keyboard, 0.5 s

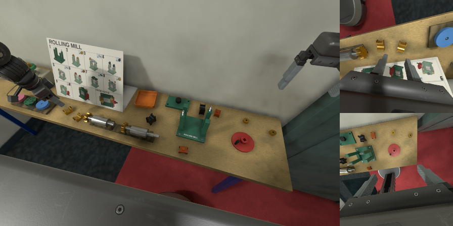R 349 255 264, 0 100 0, 98 0 -21, 110. L -526 518 444, 13 98 13, -74 1 67, 47. Base. Head 12 54. Camera 1482, 0 81 59, 100 0 0

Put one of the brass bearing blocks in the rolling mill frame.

L> a17 f46 w1 e1
